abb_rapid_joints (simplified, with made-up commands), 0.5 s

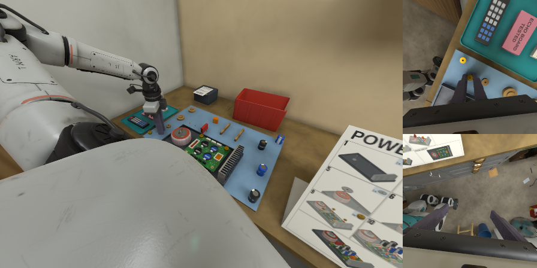R joints 30 116 -7 120 123 -99 24, 275 -416 216, 0 0 -100, 0 -100 0, 128. L joints 40 123 -66 110 -72 63 -46, 218 586 24, 0 0 -100, 56 83 0, 17. Torso joints 364. Base. Head 58 42. Camera 115 71 440, 40 63 -67, 84 -54 0
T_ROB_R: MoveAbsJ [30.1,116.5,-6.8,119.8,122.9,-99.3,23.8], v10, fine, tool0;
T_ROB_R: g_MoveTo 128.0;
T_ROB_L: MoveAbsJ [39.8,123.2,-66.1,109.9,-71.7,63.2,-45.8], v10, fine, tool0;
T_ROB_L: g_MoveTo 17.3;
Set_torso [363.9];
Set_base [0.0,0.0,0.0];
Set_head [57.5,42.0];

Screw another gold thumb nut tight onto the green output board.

T_ROB_R: MoveAbsJ [30.2,116.3,-7.1,119.9,122.7,-99.1,23.7], v10, fine, tool0;
T_ROB_L: MoveAbsJ [41.4,125.5,-61.5,112.5,-70.2,68.3,-40.5], v80, fine, tool0;
T_ROB_L: g_MoveTo 0.3;
Set_torso [365.2];
Set_head [57.4,42.0];
